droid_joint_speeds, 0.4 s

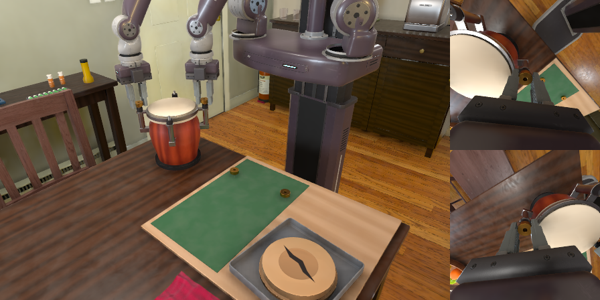R joints 11 29 36 81 0 33 -92, 473 -266 213, 1 0 -100, -99 16 -1, 27. L joints -53 26 42 79 -1 34 93, 311 -136 213, 0 0 -100, -64 77 0, 27. Torso joints 808. Base. Camera 895 634 597, -56 -65 -51, -75 67 -3

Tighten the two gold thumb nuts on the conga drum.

[0.01, 0.01, -0.01, 0.00, 0.03, 0.01, 2.21, 1.00, 0.00, 0.01, -0.02, 0.01, -0.01, 0.01, -2.24, 1.00, 0.000, 0.000, 0.000, 0.000]
